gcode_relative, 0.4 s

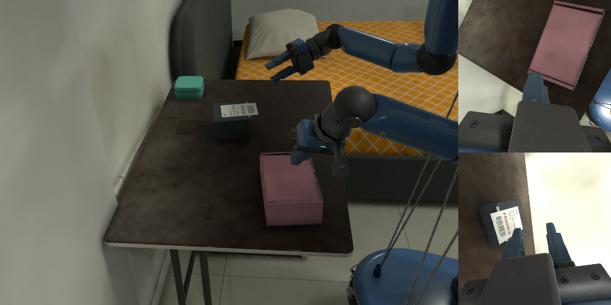R 462 -427 198, 92 18 -35, 36 -2 93, 36. L 516 46 214, 32 -50 -80, -94 -7 -32, 0. Camera 763 884 828, -10 -82 -57, -99 15 -4

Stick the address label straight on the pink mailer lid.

T1 G91 G1 X-0.1 Y0.3 Z-39.0
T2 G91 G1 X-0.4 Y0.0 Z-38.6
